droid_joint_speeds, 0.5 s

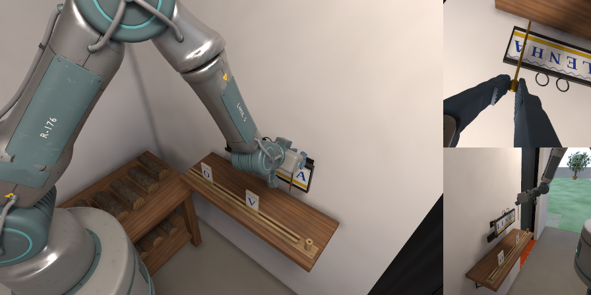R joints 20 38 121 -38 -38 16, 665 -126 330, 82 11 -56, -13 99 1, 15. Torso joints 382. Camera 162 -441 840, 46 62 -64, 76 -64 -7

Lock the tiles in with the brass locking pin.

[-0.44, -0.30, 0.19, 0.54, 0.18, -0.16, 0.92, 0.000]
